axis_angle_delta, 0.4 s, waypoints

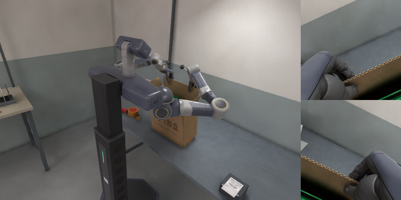R 521 -98 434, 0 29 -96, 100 1 0, 0, tips 14 38 124, 18 51 125, 3 52 125, -12 53 121, -28 50 109. L 522 92 433, -1 -29 -96, -100 1 1, 0, tips 15 -39 124, 20 -51 124, 4 -52 125, -13 -53 121, -28 -51 109. Base. Camera -561 -778 996, 62 63 -46, 72 -69 2

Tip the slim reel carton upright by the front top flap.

right position: 3.7 -0.1 -1.1; rotation: -0.08 -0.38 -0.92 0.4; thumb: 0.3 2.9 -1.4; index: 0.1 -1.8 -0.8; middle: 0.1 -0.5 -0.3; ring: 0.0 -0.1 -0.1; little: 0.1 -0.2 -0.1
left position: 3.8 0.1 -1.1; rotation: 0.14 -0.68 0.72 0.7; thumb: 0.4 -2.7 -1.3; index: 0.0 1.0 -0.4; middle: 0.0 0.6 -0.3; ring: 0.1 0.1 -0.1; little: 0.1 0.3 -0.1
base: 0.0 0.0 0.0
